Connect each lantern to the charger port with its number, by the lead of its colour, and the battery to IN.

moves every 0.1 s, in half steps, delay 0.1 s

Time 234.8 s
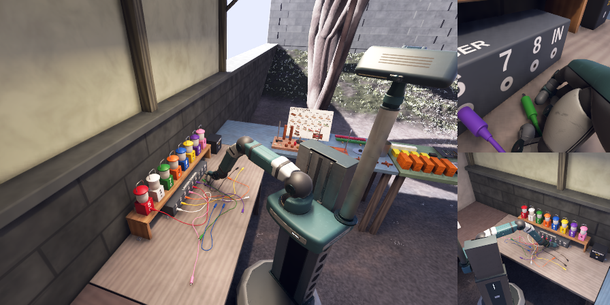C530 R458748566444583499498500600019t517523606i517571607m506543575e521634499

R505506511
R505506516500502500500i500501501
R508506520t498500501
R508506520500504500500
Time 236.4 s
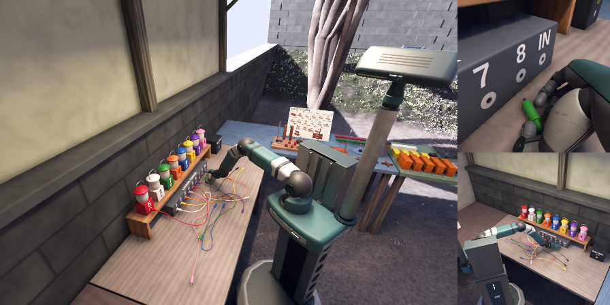C530 R459748572439579503505500600006t517532604i518562605m506543572e523637500

R500504500t500501500i500499501m500500497
Rt500497502i499503503m500500497
Ri499502503m500500497
Rt500498502m500500497
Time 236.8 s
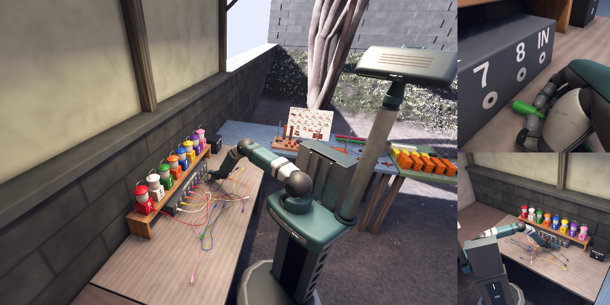C530 R458748572437578504506500600003t518534604i518560605m506544569e523638500

Rm500501498
Rt500500501i500500501
Rm500500501
Rt500501501m500500503
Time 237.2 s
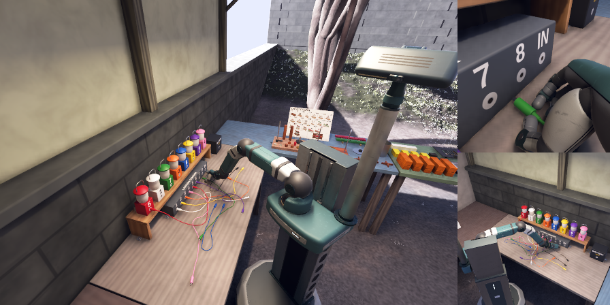C530 R458748572437577504506500600004t518533605i518560606m506544566e523638500

Rt500504499i501497499m500500502
Rt500507497i501494498m500500499
Rt500508496i501492497m500500497
Rt500508497i501492497
